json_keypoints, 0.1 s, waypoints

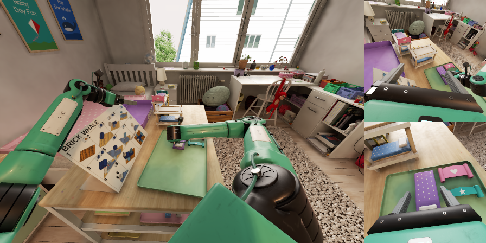R 550 -477 57, 42 -58 -70, -81 -59 1, 79. L 733 -276 320, 10 -88 -47, -99 -12 1, 110. Base. Head -45 34. Camera 107 -55 581, 59 -59 -55, -71 -71 0
{"right": {"points": [500.5, -406.7, 141.0, 590.4, -447.8, 56.9, 510.5, -505.6, 57.6]}, "left": {"points": [720.5, -170.5, 376.0, 668.1, -283.4, 320.0, 797.2, -268.1, 319.1]}, "base": [0.0, 0.0, 0.000], "head": [-0.785, 0.592]}

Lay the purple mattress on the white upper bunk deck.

{"right": {"points": [505.4, -413.0, 117.0, 594.4, -454.2, 32.1, 514.0, -511.4, 32.9]}, "left": {"points": [720.0, -170.5, 376.2, 667.5, -283.3, 320.1, 796.6, -268.1, 319.3]}, "head": [-0.784, 0.592]}
